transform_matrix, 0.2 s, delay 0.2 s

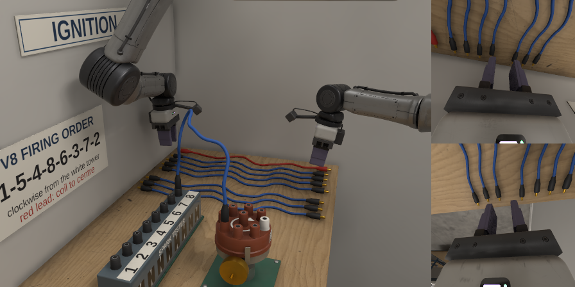R 204 -45 128, -3 16 -99, 100 -6 -4, 30. L 260 409 125, 2 -7 -100, -100 4 -2, 28. Base. Camera -856 -17 560, 91 22 -35, 24 -97 0
right matrix: 0.064 0.997 -0.031 0.204 0.985 -0.058 0.164 -0.045 0.162 -0.041 -0.986 0.128; gripper: 0.030
left matrix: -0.044 -0.999 0.020 0.260 -0.997 0.042 -0.066 0.409 0.066 -0.023 -0.998 0.125; gripper: 0.028
base: 0.000 0.000 0.000

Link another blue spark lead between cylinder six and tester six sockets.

right matrix: 0.097 0.995 -0.006 0.251 0.993 -0.097 -0.071 -0.047 -0.072 0.001 -0.997 0.078
left matrix: -0.094 -0.996 0.006 0.291 -0.992 0.094 0.082 0.422 -0.083 0.002 -0.997 0.078
